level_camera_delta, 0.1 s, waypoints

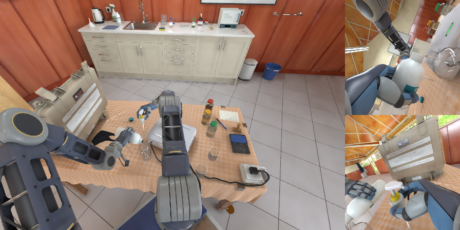R -190 646 602, -24 32 -91, -97 0 26, 30, tips 13 18 104, 20 61 105, 5 61 105, -9 36 47. L -241 656 463, -4 77 63, -44 56 -71, 50, tips 18 -10 104, 16 -73 106, 3 -72 105, -11 -73 102. Camera 829, 0 72 69, 100 0 0

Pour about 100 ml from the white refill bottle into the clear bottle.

R500500500500499500485t500508499i499496499m500496499r501499501 L499500500499499497486t502446473i501528495m501525494r501508499
